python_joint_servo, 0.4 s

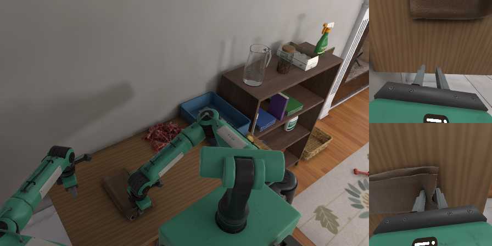R joints 85 13 -108 105 72 -73 6, 489 35 18, 13 1 -99, -99 -1 -13, 28. L joints 95 39 -104 87 94 -79 -53, 659 232 121, 0 0 -100, -98 18 0, 28. Torso joints 656. Base. Camera -177 371 1158, 57 -49 -66, -62 -78 4
right.servo_j([1.488, 0.225, -1.883, 1.827, 1.261, -1.279, 0.105])
right.gripper.move(0.028)
left.servo_j([1.652, 0.677, -1.809, 1.515, 1.645, -1.385, -0.932])
left.gripper.move(0.028)
torso.move(0.656)
base.move(0.000, 0.000, 0.000)

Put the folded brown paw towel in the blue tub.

right.servo_j([1.485, 0.226, -1.882, 1.815, 1.265, -1.275, 0.091])
right.gripper.move(0.020)
